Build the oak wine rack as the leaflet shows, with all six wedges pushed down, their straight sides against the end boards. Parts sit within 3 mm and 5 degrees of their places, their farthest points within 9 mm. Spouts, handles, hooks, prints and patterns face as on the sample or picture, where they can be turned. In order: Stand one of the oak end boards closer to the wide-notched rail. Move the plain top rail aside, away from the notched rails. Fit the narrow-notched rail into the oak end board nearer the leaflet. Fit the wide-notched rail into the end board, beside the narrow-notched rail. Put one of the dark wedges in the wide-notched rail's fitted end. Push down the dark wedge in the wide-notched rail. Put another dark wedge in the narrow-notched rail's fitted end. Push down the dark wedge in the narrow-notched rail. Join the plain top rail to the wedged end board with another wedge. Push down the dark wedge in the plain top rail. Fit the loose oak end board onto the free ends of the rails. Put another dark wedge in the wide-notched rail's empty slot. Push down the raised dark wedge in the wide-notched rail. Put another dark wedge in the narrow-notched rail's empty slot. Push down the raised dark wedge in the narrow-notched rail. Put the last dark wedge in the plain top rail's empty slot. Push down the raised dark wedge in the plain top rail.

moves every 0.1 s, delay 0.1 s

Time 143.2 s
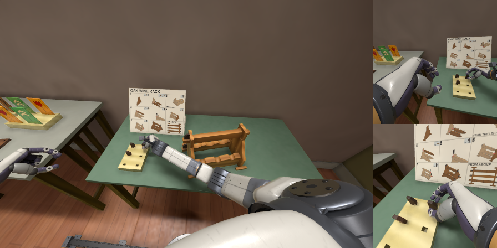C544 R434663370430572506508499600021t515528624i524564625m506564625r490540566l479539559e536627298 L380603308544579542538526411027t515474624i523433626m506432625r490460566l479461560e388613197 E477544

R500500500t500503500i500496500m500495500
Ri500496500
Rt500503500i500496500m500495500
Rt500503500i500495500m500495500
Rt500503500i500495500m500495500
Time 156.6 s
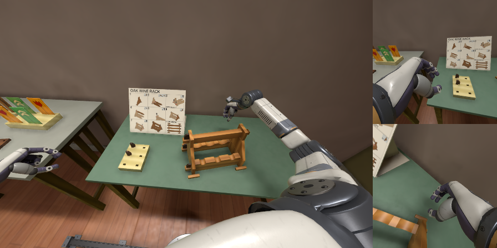C544 R559629402487599491487507599026t515526624i524567626m506567626r490540566l478539560e604595309 L380603308544579542538526411027t515474624i523433626m506432625r490460566l479461560e387613197 E477544

R436490500501499503500
R437492496501498503500
R437493494501498503500
R438494491500498503500
R437495489500498504500
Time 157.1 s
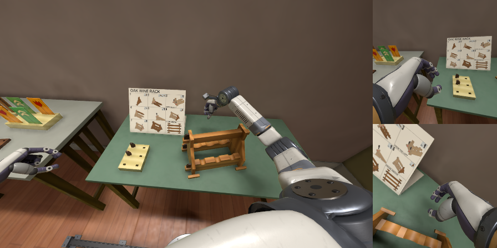C544 R527625400482598492484505599026t515526624i524567626m506567626r490540566l478539560e588601317 L380603308544579542538526411027t515474624i523433626m506432625r490460566l479461560e387613197 E477544

R438496487500498504500
R438496485500498504500
R439496482500498504500
R439497480500498504500
R440499479500499504500
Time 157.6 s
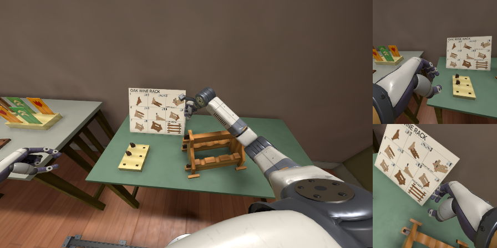C544 R495623391476597491480504598026t515526624i524567626m506567626r490540566l478539560e571606321 L380603308544579542538526411027t515474624i523433626m506432625r490460566l479461560e387613197 E477544

R441499478500499505500
R441499476500499505500e465507501
R442501474500499505500e465507499
R442502472500500506500e464508496
R443503471500501506500e464509493
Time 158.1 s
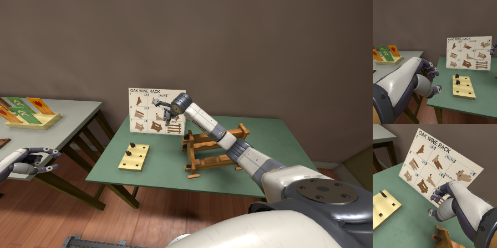C544 R466622379468594491479502598026t515526624i524567626m506567626r490540566l478539560e553610321 L380603308544579542538526411027t515474624i523433626m506432625r490460566l479461560e387613197 E477544

R443505471500502507500
R444507471500503508500e468506492
R445510471500503509500e472504492
R446513471500505510500e471507487
R447519473499507512500
